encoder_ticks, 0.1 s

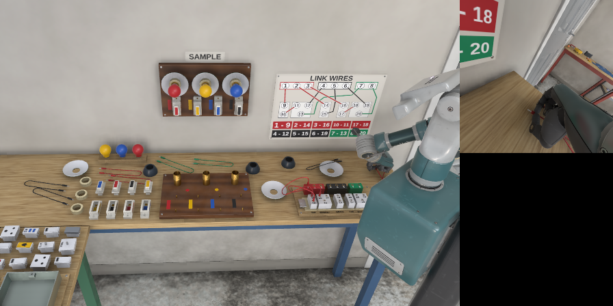R joints 77 76 -114 104 -134 89 -22, 384 -502 858, 12 -16 -98, -38 -92 10, 0, tips 18 37 106, 19 52 108, 6 44 69, -10 40 61, -21 39 55. Torso joints 753. Base. Camera -174 769 1916, 59 -51 -63, -63 -77 3
2925,2915,748,3232,524,3063,1800,0,18,37,106,19,52,108,6,44,69,-10,40,61,-21,39,55,753,0,0,2048

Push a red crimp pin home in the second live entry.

2939,2929,758,3248,527,3081,1786,0,20,50,99,22,39,99,6,44,66,-10,41,58,-21,40,53,753,0,0,2048
